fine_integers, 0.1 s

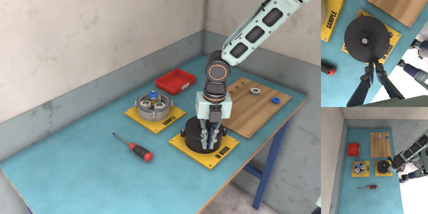R 438 143 939, 1 0 -100, -71 -71 -1, 8. Base. Camera 83 720 1583, 56 -57 -60, -72 -70 -1
43755,14319,93936,-28997,12000,-92,769,0,0,0

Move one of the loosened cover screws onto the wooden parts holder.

43683,14250,94199,-29015,12002,-89,0,-1,0,0
